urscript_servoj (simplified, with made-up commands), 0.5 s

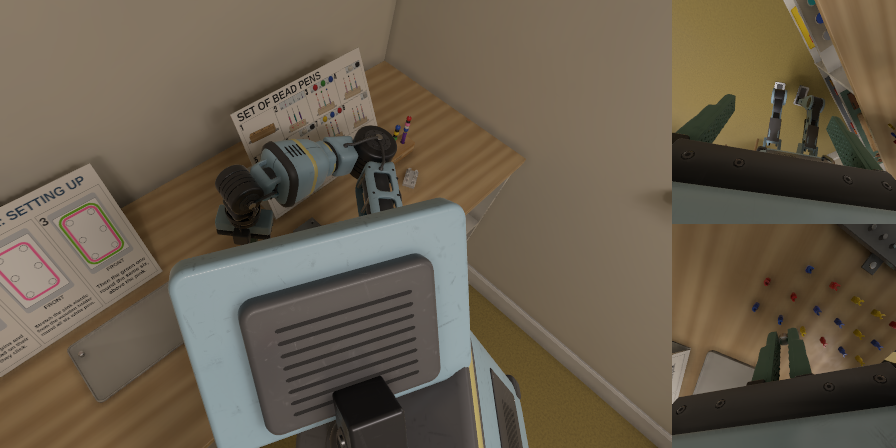R joints 104 89 -59 128 -83 99 -49, 370 -414 892, 1 0 -100, -100 3 -1, 11. L joints 151 38 -78 124 125 -100 92, 340 135 1044, 0 0 -100, 0 -100 0, 110. Torso joints 309. Base. Camera 217 66 1741, -4 -55 -83, -100 -5 8
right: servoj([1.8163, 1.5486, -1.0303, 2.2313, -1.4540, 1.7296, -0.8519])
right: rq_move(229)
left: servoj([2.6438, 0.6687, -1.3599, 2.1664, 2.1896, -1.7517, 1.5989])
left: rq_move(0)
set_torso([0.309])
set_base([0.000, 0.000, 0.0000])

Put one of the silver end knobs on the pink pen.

right: servoj([1.8798, 1.9562, -1.1043, 2.2157, -1.3641, 1.6728, -1.1968])
right: rq_move(255)
left: servoj([2.6471, 0.6678, -1.3580, 2.1639, 2.1921, -1.7547, 1.5988])
set_torso([0.307])
